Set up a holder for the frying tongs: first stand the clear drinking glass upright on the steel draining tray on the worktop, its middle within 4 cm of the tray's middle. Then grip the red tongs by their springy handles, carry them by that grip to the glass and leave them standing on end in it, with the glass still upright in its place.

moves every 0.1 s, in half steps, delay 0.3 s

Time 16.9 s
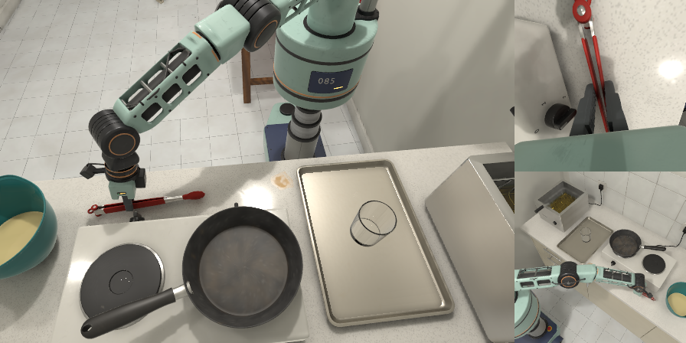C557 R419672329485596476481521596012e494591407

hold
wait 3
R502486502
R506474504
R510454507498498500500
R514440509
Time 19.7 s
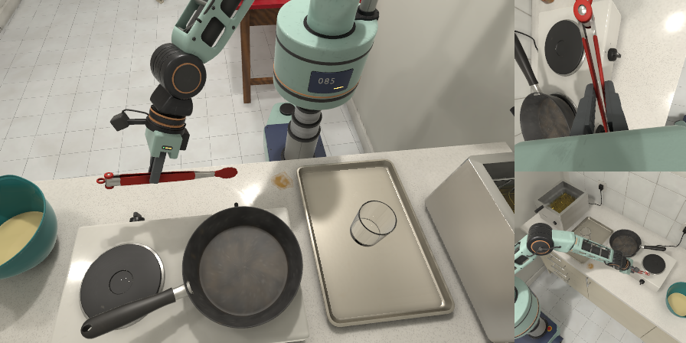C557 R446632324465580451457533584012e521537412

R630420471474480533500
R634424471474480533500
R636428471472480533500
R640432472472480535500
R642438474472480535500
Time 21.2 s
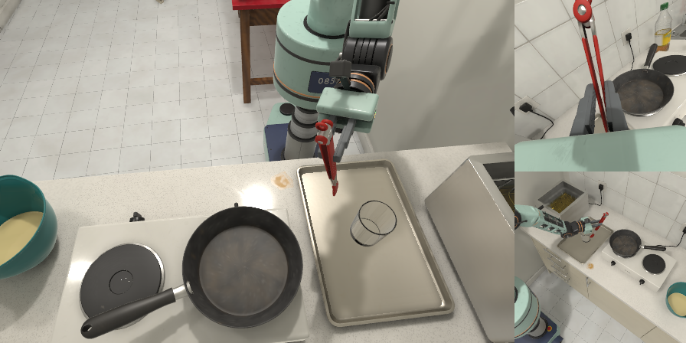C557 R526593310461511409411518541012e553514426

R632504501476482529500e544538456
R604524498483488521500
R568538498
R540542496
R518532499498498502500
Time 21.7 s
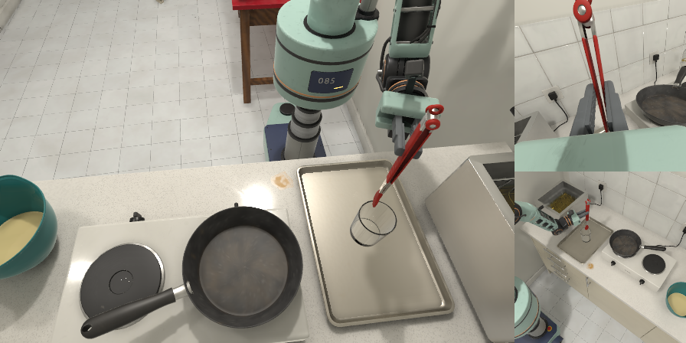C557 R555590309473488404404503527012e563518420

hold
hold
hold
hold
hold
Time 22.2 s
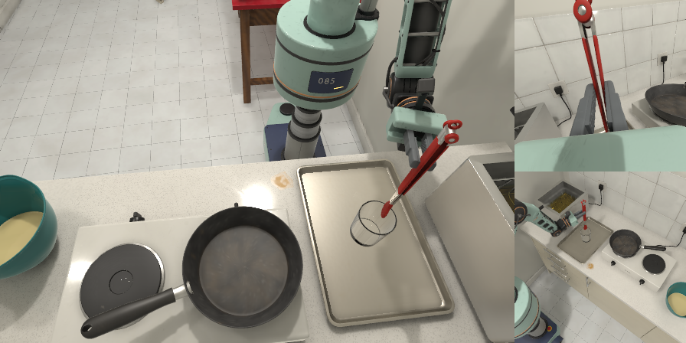C557 R561596309476484404403501524012e567525414

R500516502
R498532502
R498556502500500502500
R498572500
R500582502
R500586502
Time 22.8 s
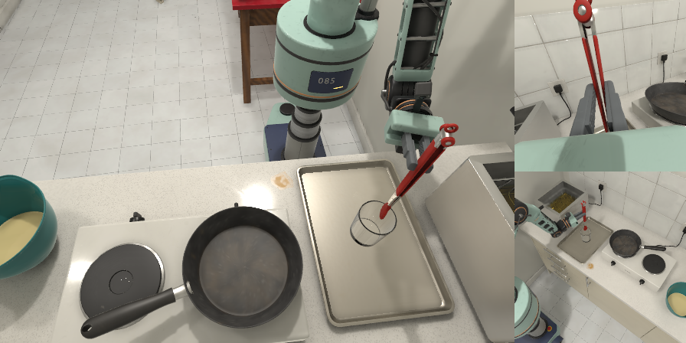C557 R561599309476484404403500524012e567526413

R498580502
R498568504
R498548504
R500532502
hold
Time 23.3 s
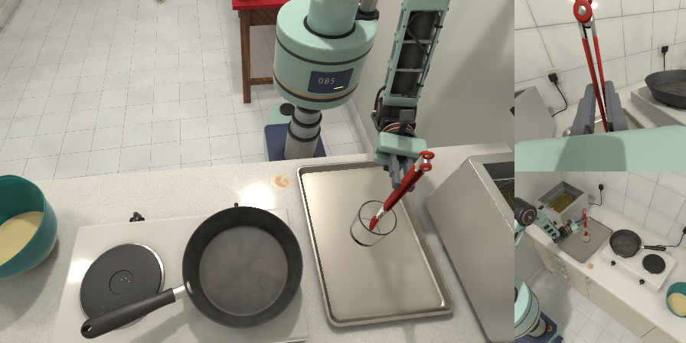C557 R561615309476484404403500524012e569537404

R500508500
hold
hold
R500500502500500500540
R500500504500500500540
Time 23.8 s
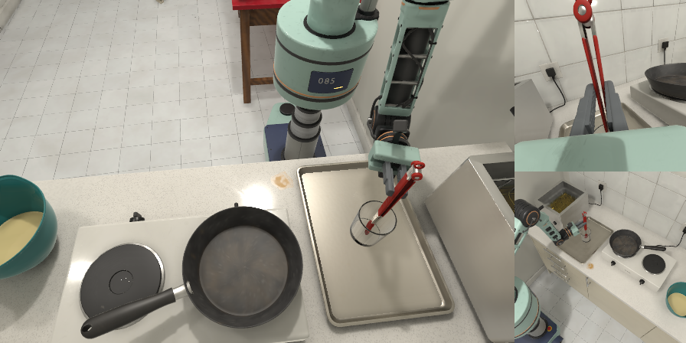C557 R561620309476484404403500524012e569542400

R503494518500500500540
R508486534500500500540
R513474557500500500540
R518468575500500500528
R521462587
R523460591
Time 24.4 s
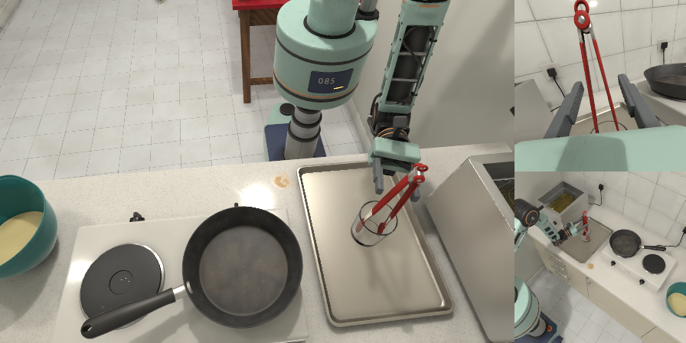C557 R562619312476484404403500524060e569541401

R521462583
R516468571
R509480547e499478520
R505488524
hold
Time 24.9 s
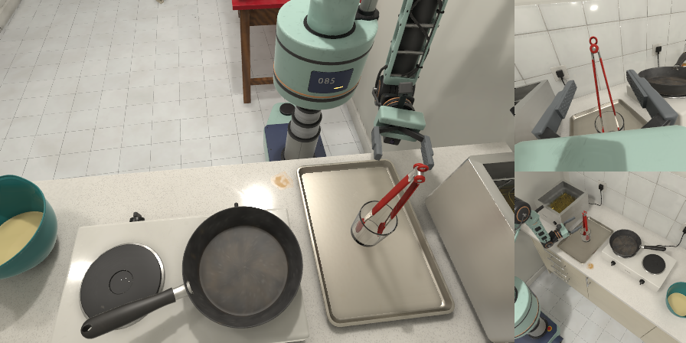C557 R566613328476484404403500524080e572532408

hold
hold
hold
hold
hold
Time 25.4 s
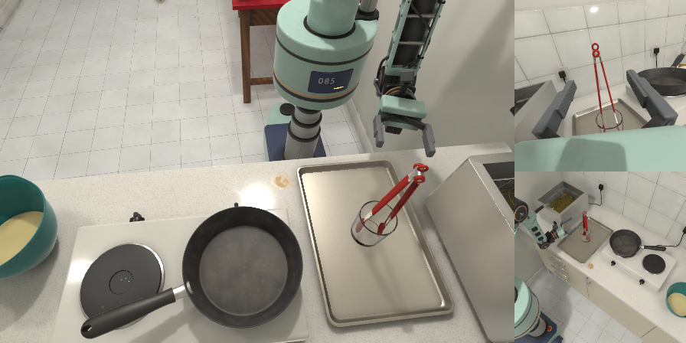C557 R567611332476484404403500524080e572529411

hold
hold
hold
hold
hold
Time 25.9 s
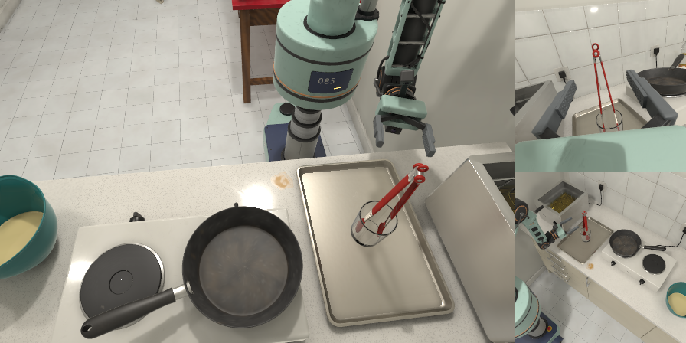C557 R567611332476484404403500524080e571529411

done
